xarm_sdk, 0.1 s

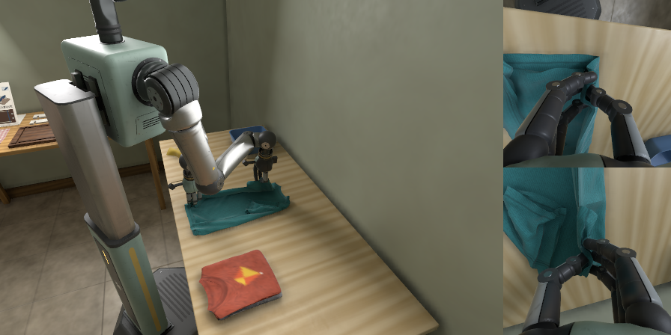R 485 -212 96, 8 17 -98, 53 83 19, 0, tips 0 -6 142, 23 4 144, 0 12 147, -23 4 145. L 219 -44 54, 9 17 -98, 46 87 19, 0, tips 0 4 145, 23 5 144, 0 -14 148, -23 4 144. Base. Camera -340 -878 897, 62 54 -57, 66 -75 0
right.set_servo_cartesian([484.7, -212.2, 96.2, 169.3, -1.0, 147.7])
right.set_gripper_position(0)
right.move_thumb(0.0, -5.8, 141.9)
right.move_index(23.0, 3.9, 144.0)
right.move_middle(0.0, 11.8, 146.9)
right.move_ring(-23.0, 3.6, 144.5)
left.set_servo_cartesian([219.4, -43.9, 54.4, 169.0, 0.1, 151.8])
left.set_gripper_position(3)
left.move_thumb(0.0, 4.3, 144.9)
left.move_index(23.0, 4.5, 143.6)
left.move_middle(0.0, -13.8, 147.8)
left.move_ring(-23.0, 4.1, 143.9)
base.move(0.0, 0.0, 0.0)

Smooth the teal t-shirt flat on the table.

right.set_servo_cartesian([483.6, -219.7, 85.9, 167.3, -1.1, 146.4])
right.move_thumb(0.0, -0.4, 139.4)
right.move_index(23.0, 3.7, 144.5)
right.move_middle(0.0, 2.9, 143.6)
right.move_ring(-23.0, 3.2, 144.4)
left.set_servo_cartesian([218.2, -47.1, 50.0, 170.4, 0.2, 151.8])
left.set_gripper_position(0)
left.move_thumb(0.0, -7.9, 137.8)
left.move_index(23.0, 4.3, 143.8)
left.move_middle(0.0, -1.4, 143.5)
left.move_ring(-23.0, 5.5, 143.5)
base.move(0.1, 0.1, 0.0)
